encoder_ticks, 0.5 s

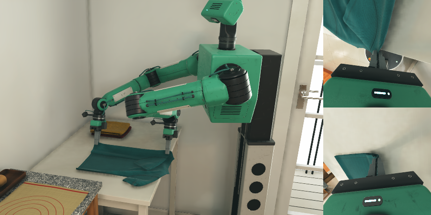R joints 62 40 -82 78 -98 62 -130, 662 -228 830, 8 29 -96, -25 -92 -30, 4. L joints 73 -16 -118 98 74 -88 106, 285 -123 827, 9 29 -95, -25 -92 -31, 4. Torso joints 720. Base. Camera 405 1394 1586, -5 -95 -32, -100 5 3
2750,2505,1114,2933,935,2749,566,4,2876,1863,701,3162,2885,1052,3252,4,720,0,0,2048

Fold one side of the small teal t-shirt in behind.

2715,2538,1128,2921,965,2707,500,3,2786,1825,724,3064,2837,980,3214,1,720,0,0,2048
